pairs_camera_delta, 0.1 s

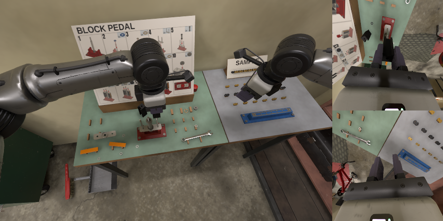R 268 -58 496, -14 39 91, 64 -67 38, 26. L -32 -15 459, 2 49 87, 15 86 -49, 24. Base. Head -8 60. Camera 604, 0 -50 -87

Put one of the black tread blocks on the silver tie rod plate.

R: position x=+0 y=+0 z=+0 | L: position x=+1 y=+7 z=+14 rotation rx=+0.0 ry=+0.2 rz=+0.4 grip=-6 | base forward=+0 left=+0 turn_left=+0.0
